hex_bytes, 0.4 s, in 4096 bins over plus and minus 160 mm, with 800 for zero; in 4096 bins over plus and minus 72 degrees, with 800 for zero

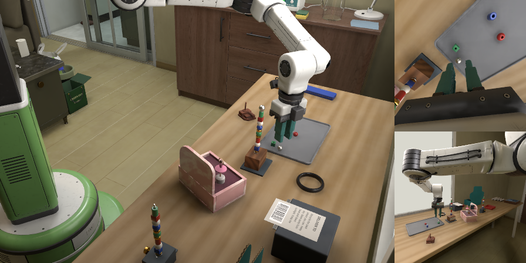R 262 593 853, 0 100 0, 87 0 49, 24. Base. Camera 1413, 0 56 83, 100 0 0

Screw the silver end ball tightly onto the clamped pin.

8077DA86E800800800BE3800800800
